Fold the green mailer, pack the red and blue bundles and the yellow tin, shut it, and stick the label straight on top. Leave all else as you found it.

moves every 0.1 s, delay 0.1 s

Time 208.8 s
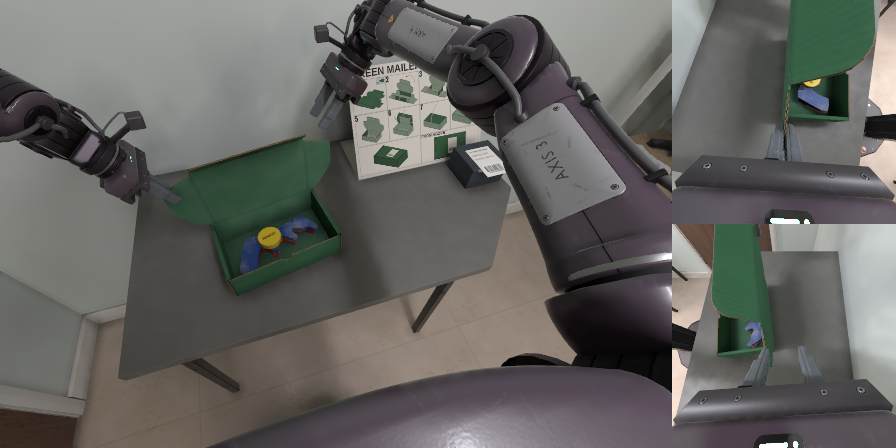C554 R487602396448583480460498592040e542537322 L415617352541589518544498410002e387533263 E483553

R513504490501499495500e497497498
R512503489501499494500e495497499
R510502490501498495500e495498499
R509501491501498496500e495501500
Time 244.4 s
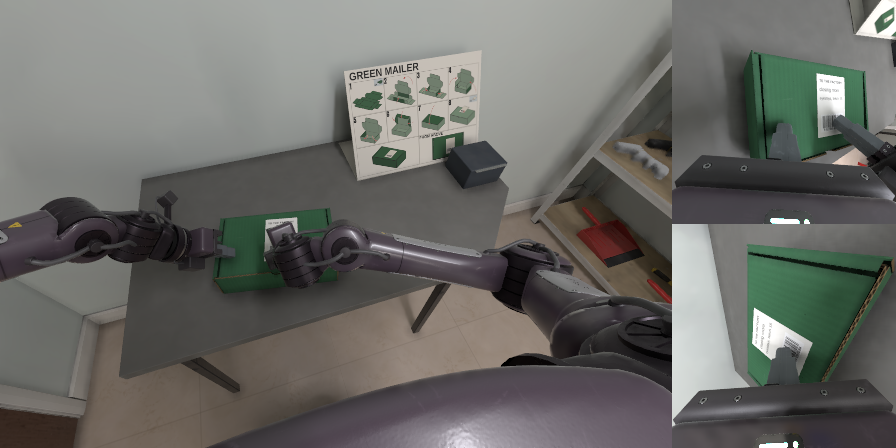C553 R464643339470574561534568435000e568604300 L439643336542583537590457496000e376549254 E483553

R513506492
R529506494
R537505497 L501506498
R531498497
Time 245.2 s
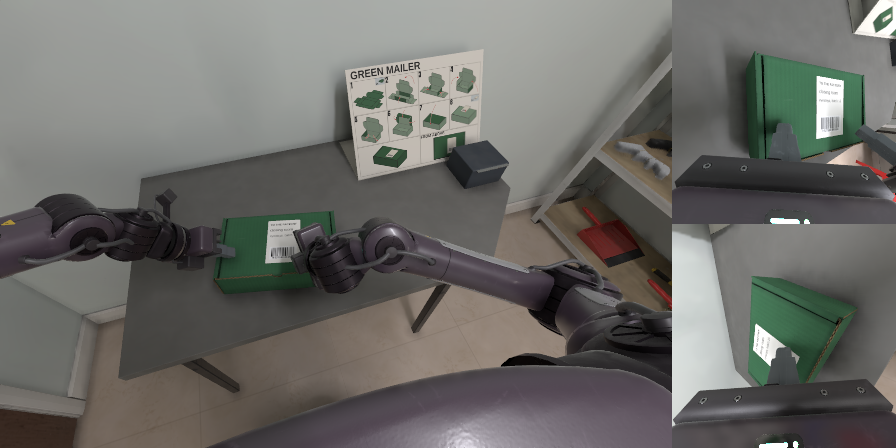C554 R485634333469574559535567435007e585606286 L440637335542583536590456496000e376546250 E483553

R510493496500500500540e500496507 L500490497
R501498500500500500538e499486519
Re499484521
Re499482522
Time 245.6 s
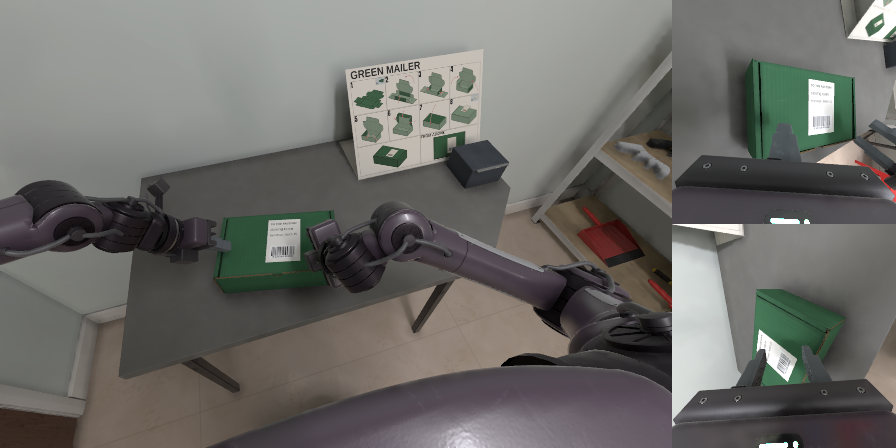C554 R487633333469574559535567435058e585603290 L440635335542583536590456496000e376546250 E483553

Re499481521
Re499479520
Re499478520
Re498477520
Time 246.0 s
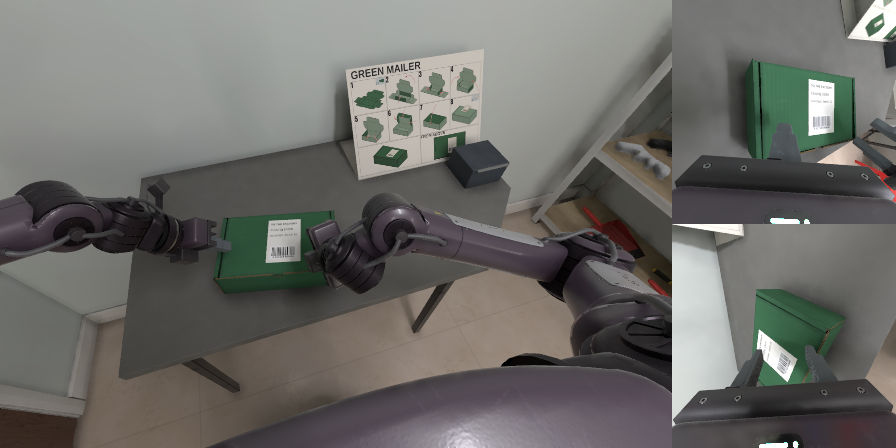C554 R487633333469574560535567435060e585593301 L440635335542583536590456496000e376545250 E483553

R501500500e498476518
Re497476517
Re496476516 Le502497503
Re495475515
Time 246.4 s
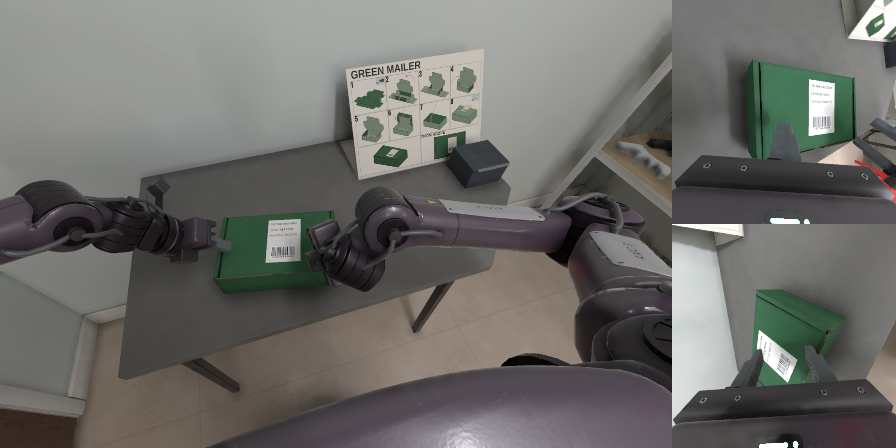C554 R487633333469574559535567435060e585584307 L440635335542583536590456496000e376545250 E483553

Re495475513 L501499499500500500540
R512491496e506476506 L492493495500500500540
R531479491e524473494 L477483490500500500540
R542472487e538472484 L468476486500500500540
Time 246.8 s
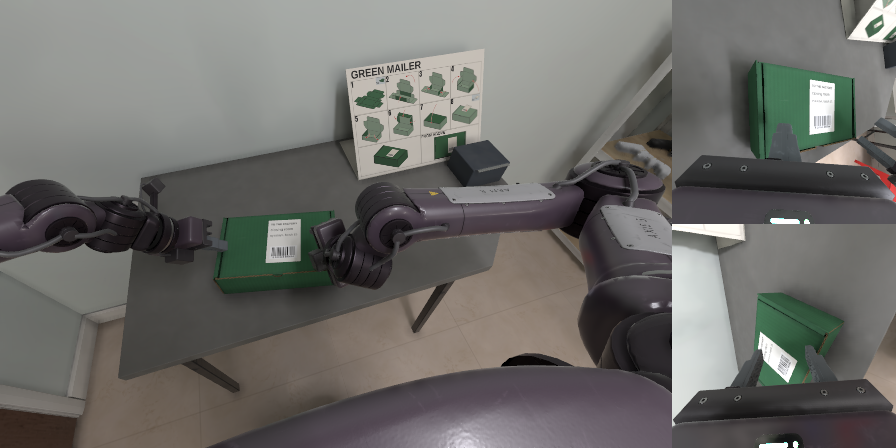C554 R493629331469574559535567434060e589571310 L435632332542583536590456496002e374543245 E483553

R545470487 L465475484500500500540
R533478491 L464477484500500500540
R514491496 L464478486500500500530
R502498500 L473484491
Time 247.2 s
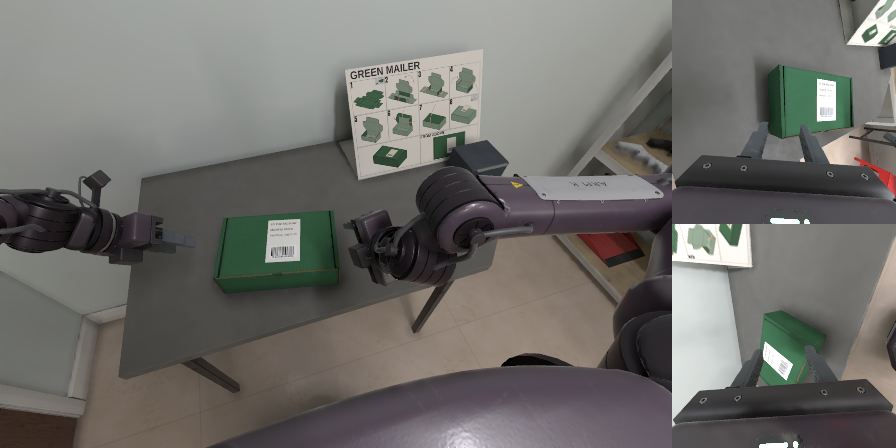C554 R506620328468574559535567435060e602563303 L419621327542583537590456496059e369541232 E483553

L487493496
R500500500
hold
hold
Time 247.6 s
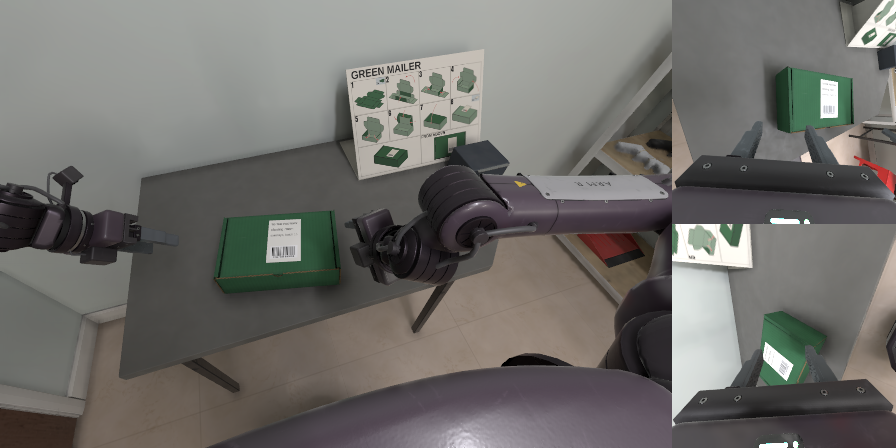C554 R507620328469574559535567434060e602563302 L416619325542583536590456496061e369541229 E483553

hold
hold
L501500500
hold
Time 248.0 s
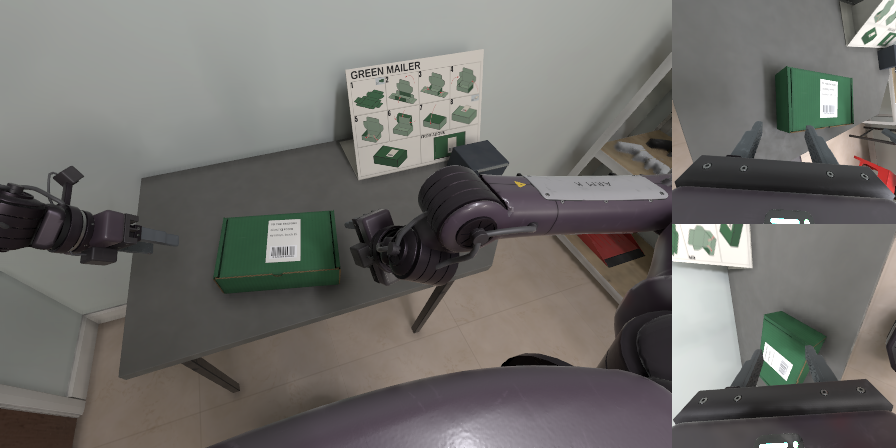C554 R507620328469574559535567434060e602563302 L416620326542583536590456496061e369541229 E483553

L501500500
hold
hold
hold
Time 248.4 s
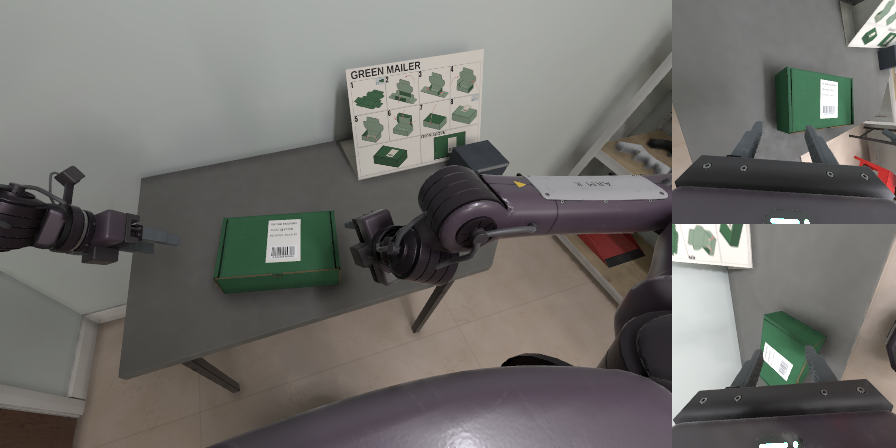C554 R507620328469574559535567434060e602563302 L416620326542583536590456496061e369541229 E483553

hold
hold
hold
hold
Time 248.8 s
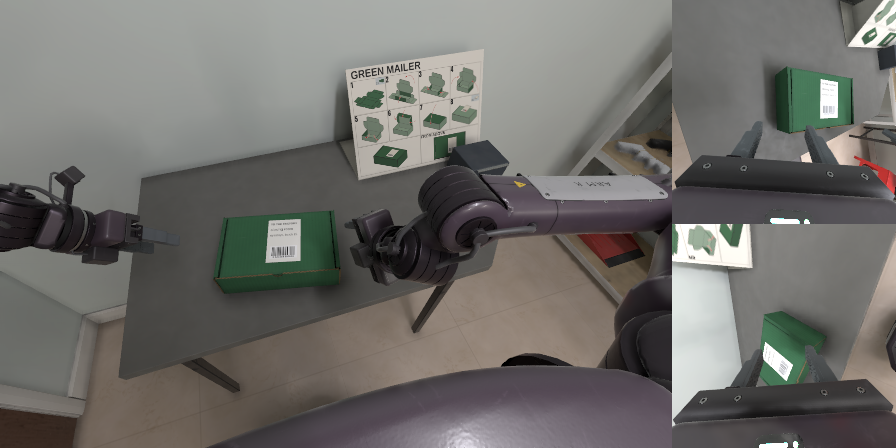C554 R507620328469574559535567434060e602563302 L416620326542583536590456496061e369541229 E483553

done
